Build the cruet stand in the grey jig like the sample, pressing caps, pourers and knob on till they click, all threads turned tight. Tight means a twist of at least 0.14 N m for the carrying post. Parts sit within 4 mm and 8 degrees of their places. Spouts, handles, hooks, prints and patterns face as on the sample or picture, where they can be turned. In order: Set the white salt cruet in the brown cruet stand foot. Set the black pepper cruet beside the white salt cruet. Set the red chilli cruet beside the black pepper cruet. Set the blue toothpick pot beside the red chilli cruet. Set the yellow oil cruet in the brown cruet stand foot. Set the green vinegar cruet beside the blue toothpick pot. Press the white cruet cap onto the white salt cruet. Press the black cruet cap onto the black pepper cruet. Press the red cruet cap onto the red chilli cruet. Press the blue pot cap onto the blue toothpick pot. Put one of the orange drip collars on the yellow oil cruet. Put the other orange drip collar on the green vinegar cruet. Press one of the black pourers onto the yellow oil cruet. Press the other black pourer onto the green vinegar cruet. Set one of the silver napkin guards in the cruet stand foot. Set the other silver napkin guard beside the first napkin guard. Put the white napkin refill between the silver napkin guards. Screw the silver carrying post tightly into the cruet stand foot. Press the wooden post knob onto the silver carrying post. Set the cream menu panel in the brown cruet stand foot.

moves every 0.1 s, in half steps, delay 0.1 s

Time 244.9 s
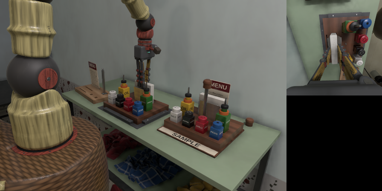C521 R506580501499600501428500430023e460447430

hold
R500498496500500500510
R500498498500500500508
hold
hold
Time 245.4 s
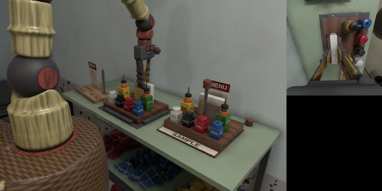C521 R506581501500600501428500430023e460447431

hold
hold
hold
hold
R500472496
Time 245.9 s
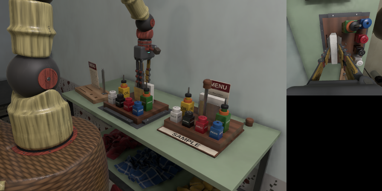C521 R506581501499600501428500430031e460447431

R498446498500498500500
R484430507500490500500
R465430517500482500500
R441440532500476500500
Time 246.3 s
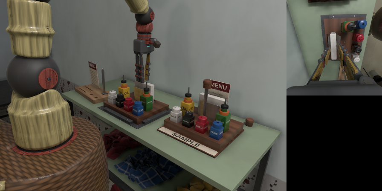C521 R505572501499600501430501428031e457444427

R418452543500472500503
R406466551500470500500
R404474551500470500500
R404484551500472502500
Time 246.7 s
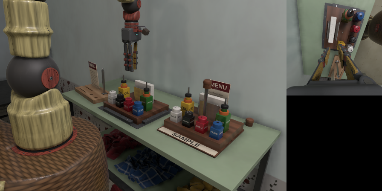C521 R489561510500600501446501416031e449441426

R404488551500472502500
R402496551500470502500
R404500551500470502500
R416504545500474502500
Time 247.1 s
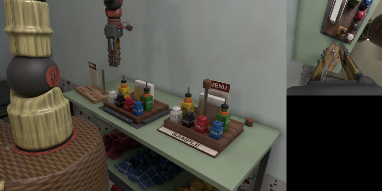C521 R468559522500600500465500406034e443442431

R431510536500480502500
R453512522502486502500
R474512511502490502500
R492506504
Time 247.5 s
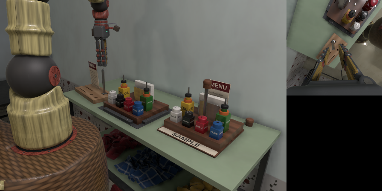C521 R452562530500600499481499402034e439444438

R498502500
hold
hold
hold
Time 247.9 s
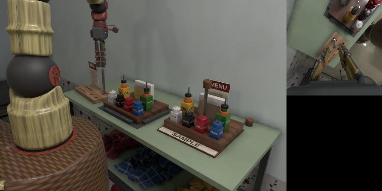C521 R451563531500600500483500402034e438445439

hold
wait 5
R500512496
R502526496
R502540496
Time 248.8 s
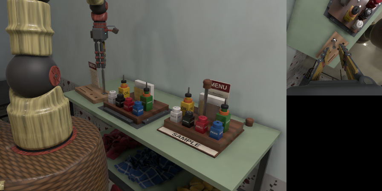C521 R451565531500600500483500402034e438445439

R502546498502500498500
R500558498
R500564496
R500556496
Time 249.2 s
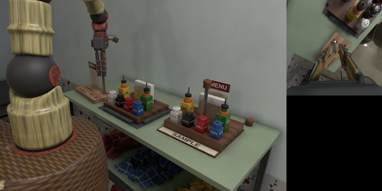C521 R451577531500600500483500402034e439449443

R500542496500500500466
R500526496
R500514496
R502504496
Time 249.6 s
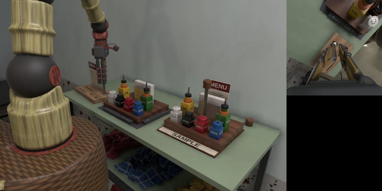C521 R451586531501600500483500402032e440453448

hold
hold
R500496498
hold
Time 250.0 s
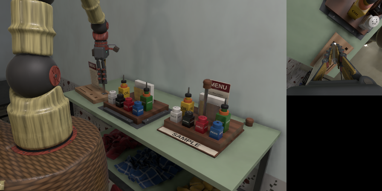C521 R451587531501600500483500402012e440453448

hold
hold
hold
hold
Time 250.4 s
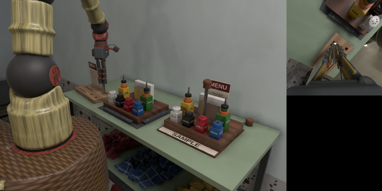C521 R451587531501600500483500402011e440453449

R500494496
hold
hold
hold
R500488496
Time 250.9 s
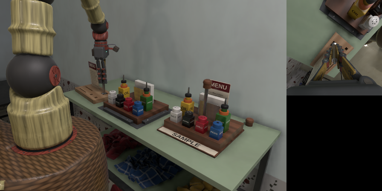C521 R451586531501600500483500402011e440453448

R500480496
R500470496
R500464492500498500500
R495458468500490500500
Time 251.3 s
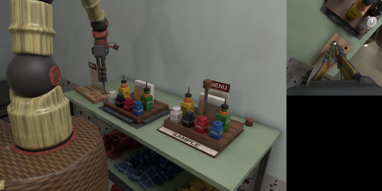C521 R451583531501600500483500402011e439451447

R494454440500482500500
R499450418500478502500
R505448406500474502500
R515448404498474500500
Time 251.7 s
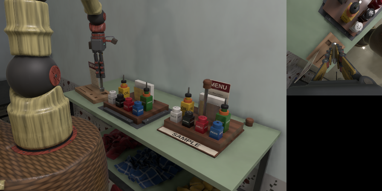C521 R450574520501600501494501400011e438444434

R527448409498474500500
R543450415498472500500
R557452422498472500500
R574458433498474500500
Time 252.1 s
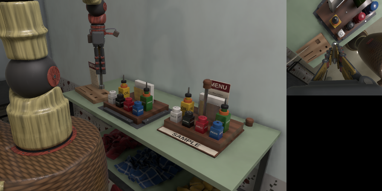C521 R456564501500600502514502401011e437437415

R588466445498474500500
R597480463498472500500
R603496480498472498500
R604518494498474498500
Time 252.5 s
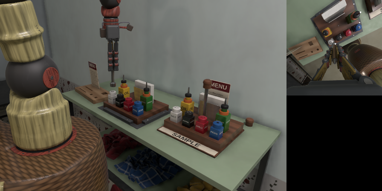C521 R476557489499600501536501407011e440435407

R596538501498474498500
R572552506500476498500
R546558506502480498500
R522546501502486498500
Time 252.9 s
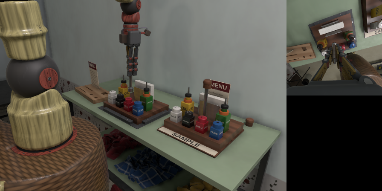C521 R492565490499600500551500414011e447438415

R508530498500492498500
R502512498500496498500
hold
hold
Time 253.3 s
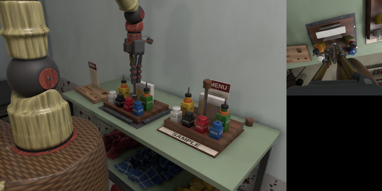C521 R495572490500600500557500418011e450440419

hold
hold
hold
R500498498
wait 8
R502506498
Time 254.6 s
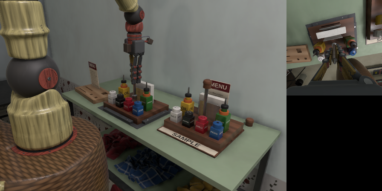C521 R495573490500600500557500418011e451440419

R502514500
R502516500
R500512500
R500510498
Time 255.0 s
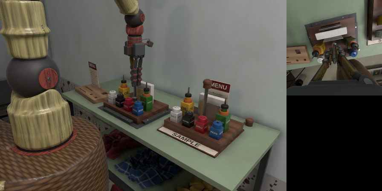C521 R495576491500600500557500418011e452441421

R500508496
hold
hold
hold
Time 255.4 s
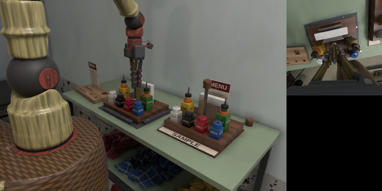C521 R495578491500600500557500418011e452442422

R500502496
R500506496502506500500
R500506496502534500500
R500500498500566500500
R500500498500592500500
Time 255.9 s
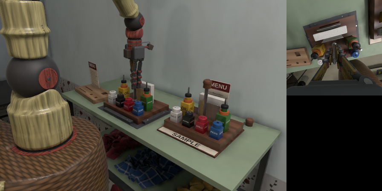C521 R495579491500600501548500412011e452442422

R500500498500606500500
R500500498500612500500
R500500498500612500500
R500500498500614500500
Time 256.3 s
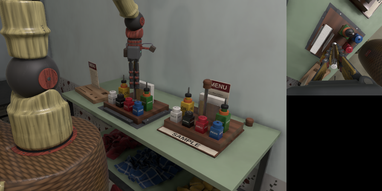C521 R495579491500600501477501403011e453442422

R500500498500614500500
R500500498500612500500
R500500498500612500500
R500500500500614500500
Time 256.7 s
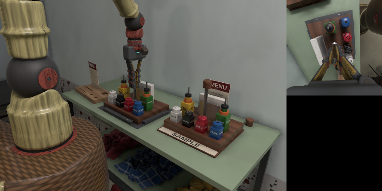C521 R495579490500600501413500451011e453442422

R500500500500614500500
R500500500500612500500
R500500500500612500500
R500500500500612500500
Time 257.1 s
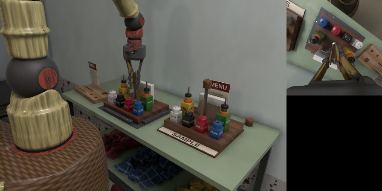C521 R495579490500600500409500541011e453442422

R500500500500612500500
R502500500500614500500
R502500500500614500500
R502500500500612500500
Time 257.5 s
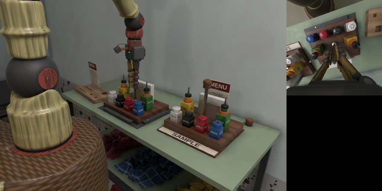C521 R495579490500600501459500591011e453442422

R502500500500612500500
R502500500500614500500
R502498500498614500500
R502498500498612500500
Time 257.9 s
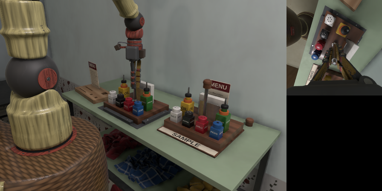C521 R495579490500600501540499592011e453442422

R502498498500612500500
R502498498500612500500
R502500498498610500513
R502500498498602500500
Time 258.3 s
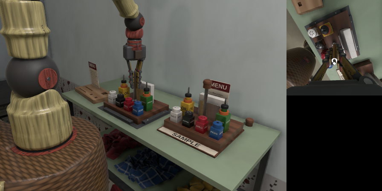C521 R495579491500600501597500523011e453442422

R502498498500586500500
R502498498500552500500
R500498496
hold
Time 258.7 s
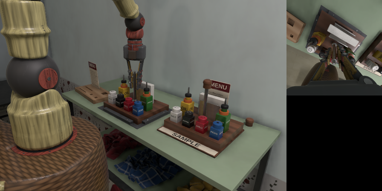C521 R495579491500600501596500473024e453442422

hold
R500496496500500500500
hold
hold
R500498498500468500500
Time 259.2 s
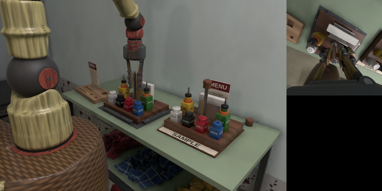C521 R495579491500600500596500472024e453442422

R500498498500432500500
R500496498500410500500
R500496498502400500500
R500496498502396500500
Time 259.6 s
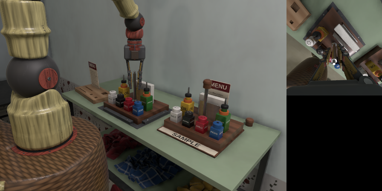C521 R495579491500600500599500514024e453442422

R500498496500394500500
R500498496500394500500
R500498498500394500500
R502496498500394500500
